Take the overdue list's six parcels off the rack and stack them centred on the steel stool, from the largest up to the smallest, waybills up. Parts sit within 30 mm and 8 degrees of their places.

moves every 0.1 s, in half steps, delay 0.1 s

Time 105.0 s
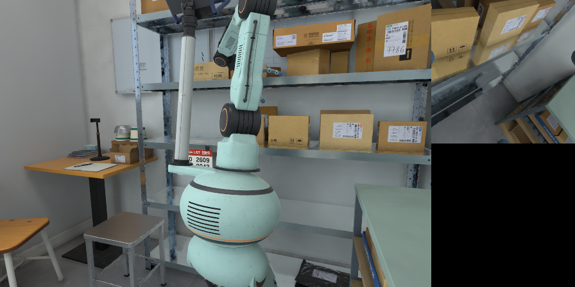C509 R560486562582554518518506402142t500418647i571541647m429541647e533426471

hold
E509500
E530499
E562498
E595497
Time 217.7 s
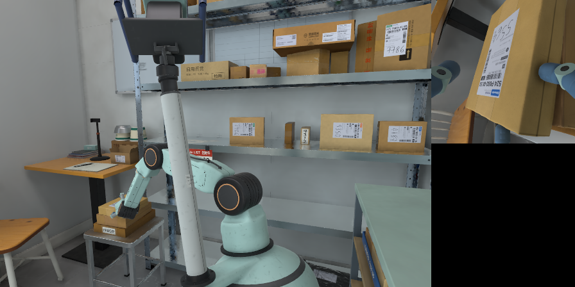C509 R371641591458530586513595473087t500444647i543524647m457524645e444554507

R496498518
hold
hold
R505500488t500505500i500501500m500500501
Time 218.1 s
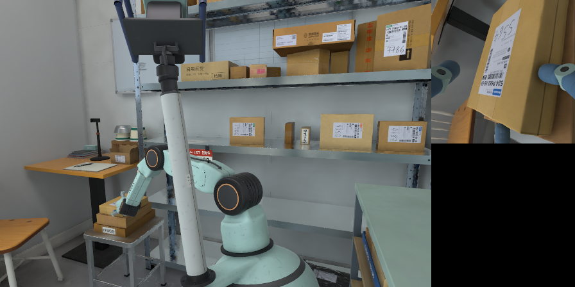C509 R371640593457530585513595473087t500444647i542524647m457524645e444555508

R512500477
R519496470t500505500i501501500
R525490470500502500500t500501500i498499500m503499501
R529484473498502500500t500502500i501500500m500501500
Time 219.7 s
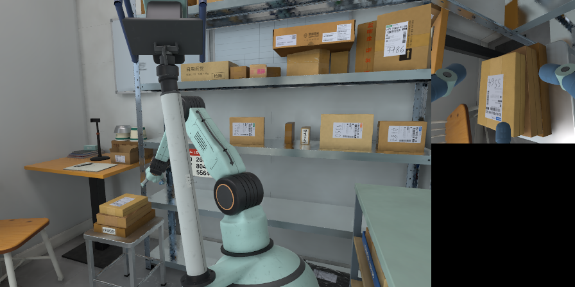C509 R417600597466557575520582446083t500450647i543525647m457525646e477504500

R597412517482498496500
R599410513484496498500
R600410507486496501500
R602410500488496503500
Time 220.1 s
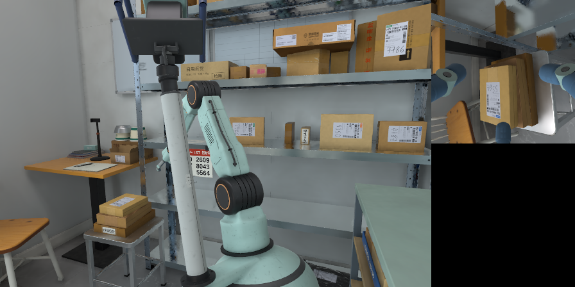C509 R437581599465566567522575437083t500450647i543525647m457525646e491492490

R605408494489494505500
R604408488491494505500
R602410482491494505500
R601410475493496505500
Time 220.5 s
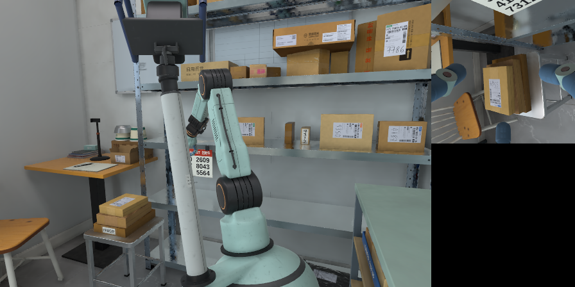C509 R459560595458568560521572434083t500450647i543525647m457525646e500485478

R599410471497496506500
R596410467499496506500
R596408465499498506500
R594412463499500506500
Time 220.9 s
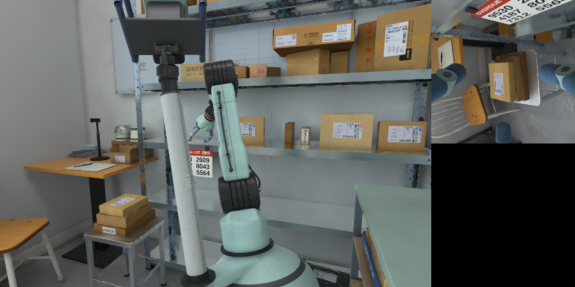C509 R480540588453566559519573434083t500450647i543525647m457525646e502482465

R586424464500500504500
R567446472500502504500
R542470484
R523488494
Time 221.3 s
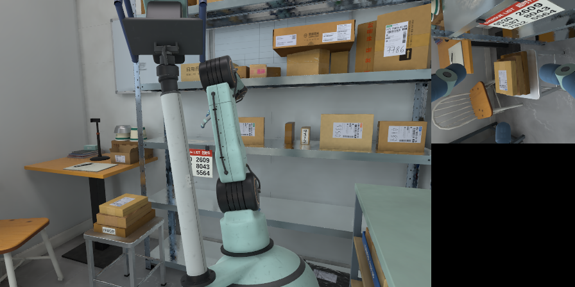C509 R494527581451564560516574434083t500450647i543525647m457525646e500481460

hold
hold
hold
B501500499
B503498494
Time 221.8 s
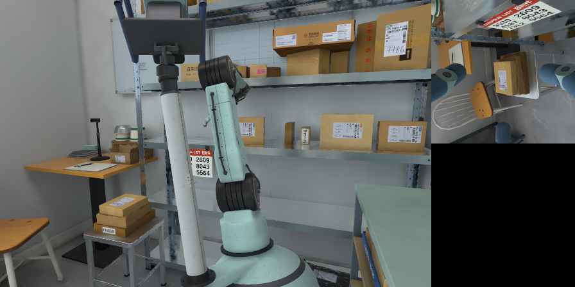C509 R495527581452564559516573434083t500450647i543525647m457525646e500481460

B508494483
B514489470
B520484458
R500502504498500500500 B524481449
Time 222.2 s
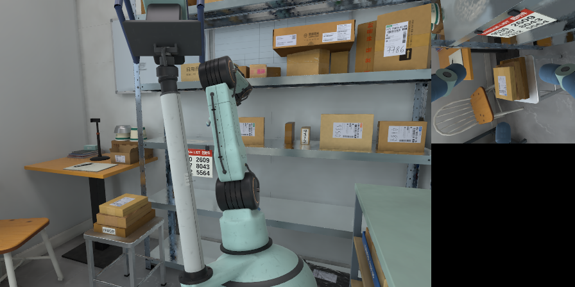C509 R503527587455564562512573433083t500450647i543525647m457525646e501481468

B527477440
B530474432
B533472427
B534471425
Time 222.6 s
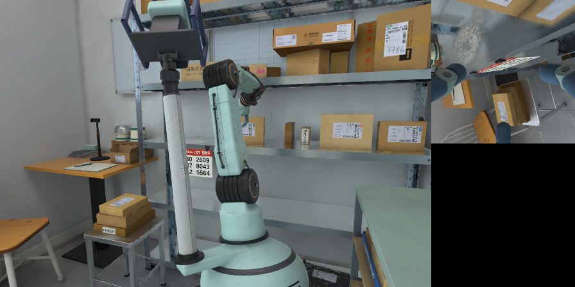C509 R530527602468565569499573431083t500450647i543525647m457525646e507481487

B535470422
B534471424
B533472426
B531474430
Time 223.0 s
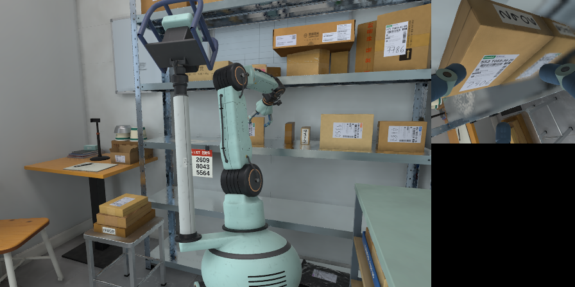C509 R567527614484565575483573433083t500450647i543525647m457525646e517481507

B528476437
B524480447
B520484458
B515489469
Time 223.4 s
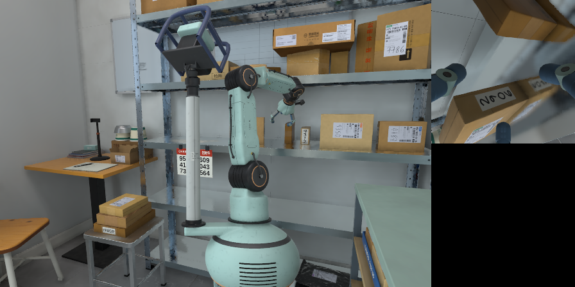C509 R597527617498565576472573437083t500450647i543525647m457525646e528481519

B509493480
B503497491
hold
hold
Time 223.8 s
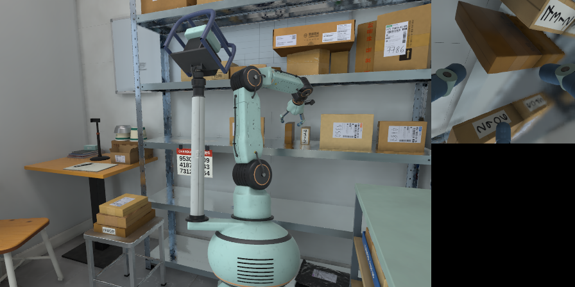C509 R605527616502565576468573439083t500450647i543525647m457525646e530481521

hold
hold
hold
R508494484500500503500
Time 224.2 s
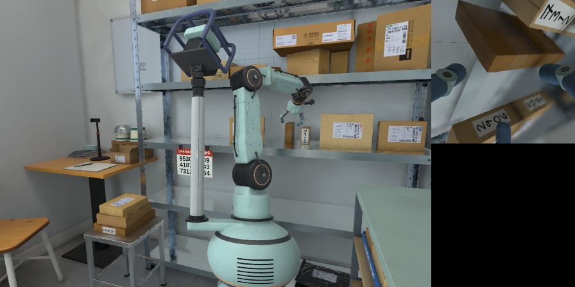C509 R604527616502565576469573439083t500450647i543525647m457525646e530481521

R517488466497502507500
R525480443496506512500
R530474425494508516500
R539470413494508516500
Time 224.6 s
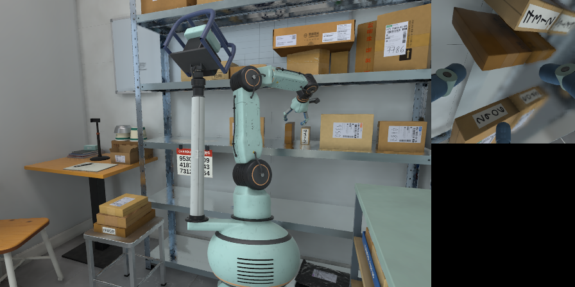C509 R609523605499566575460569439083t500450647i543525647m457525646e530481522

R545472412495510513500
R540478432497510510500
R529484458499506506500
R516492481
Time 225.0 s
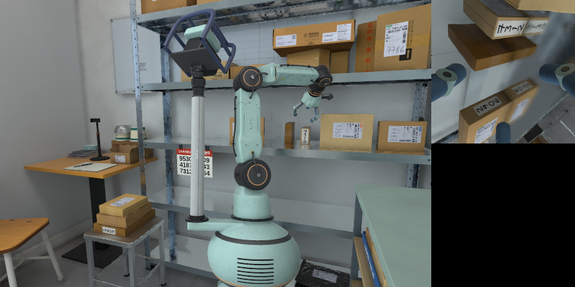C509 R616518590499567574452564441083t500450647i543525647m457525646e533482524

hold
hold
hold
hold
R512494489500502500500
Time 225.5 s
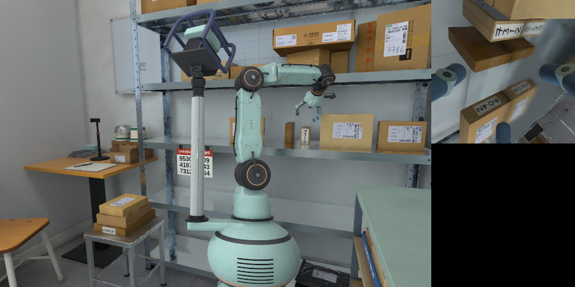C509 R617518589499567574452564441083t500450647i543525647m457525646e533482525

R525486477501506502500
R547482462504510502500
R567480450506512501500
R582486446506512501500
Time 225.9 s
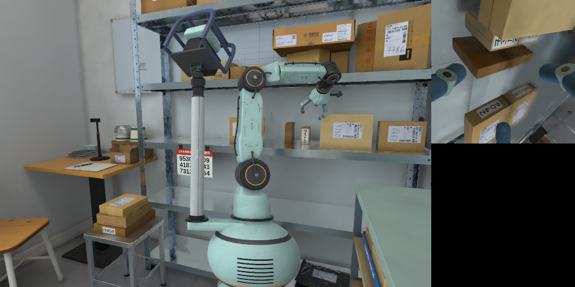C509 R627514581503565576447565445083t500450647i543525647m457525646e539482525

R591494452507514500500
R600502458507514500500
R603508466506514498500
R605512472508516497500
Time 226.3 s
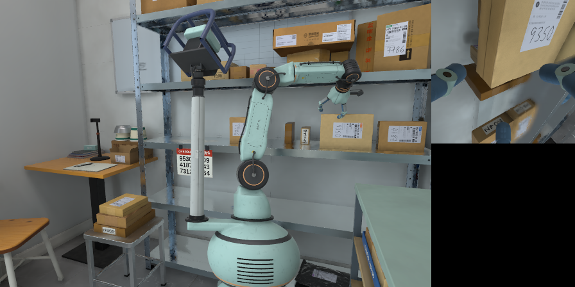C509 R648513572510562578443568454083t500450647i543525647m457525646e554484524

R605512479508516497500
R597508485509516496500
R587504492509514496500
R580498495509512496500
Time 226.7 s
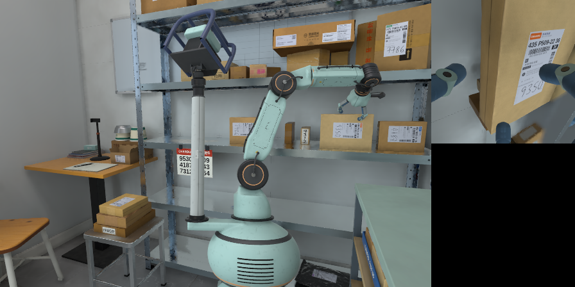C509 R669515568520557580440571464083t500450647i543525647m457525646e570488521

R571494496510512493500
R565494498510512493500
R558494503508512494500
R547494511509508496500
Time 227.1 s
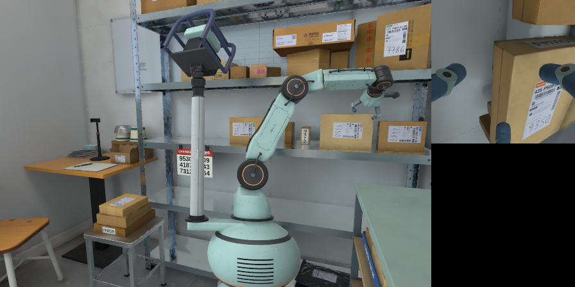C509 R684514567529551581440576474083t500450647i543525647m457525646e579493519

R536494519510506497500
R527498527510504500500
R521498537510500500500
R517502537510498503500
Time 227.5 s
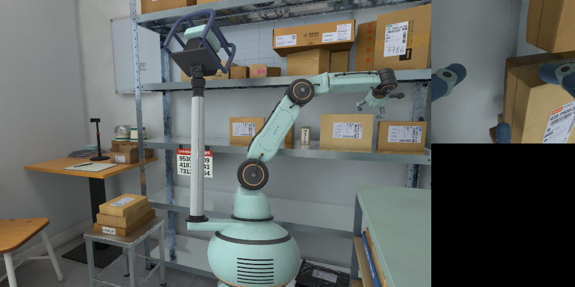C509 R690513573531545584440578480083t500450647i543525647m457525646e585496520

R510502532508498504500
R503502518
hold
hold
